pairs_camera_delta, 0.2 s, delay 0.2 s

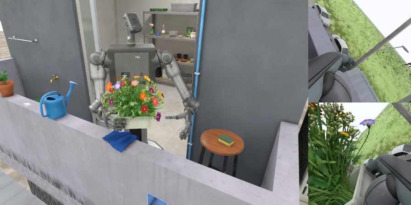R -166 92 1210, 99 15 -7, -13 42 -90, 89, tips 18 -5 148, 25 107 151, 5 98 150, -15 102 145, -33 106 130. L 112 141 1241, -89 37 -27, -44 -53 72, 114, tips 18 28 138, 25 -139 139, 5 -140 140, -15 -140 135, -33 -137 112. Camera 1665, 0 -90 -44

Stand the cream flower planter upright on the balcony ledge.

R: position x=+0 y=+0 z=-1 rotation rx=+0.1 ry=+0.1 rz=-0.2 grip=-15 thumb thumb_x=-2 thumb_y=+43 thumb_z=-1 index index_x=+1 index_y=-8 index_z=+1 middle middle_x=+0 middle_y=-12 middle_z=-2 ring ring_x=+0 ring_y=-3 ring_z=+0 little little_x=-2 little_y=-8 little_z=+2 | L: position x=-48 y=-35 z=-6 rotation rx=-10.0 ry=+6.6 rz=+9.2 thumb thumb_x=+0 thumb_y=+0 thumb_z=+0 index index_x=+0 index_y=+1 index_z=+0 middle middle_x=+0 middle_y=+0 middle_z=+0 little little_x=+0 little_y=+0 little_z=+0
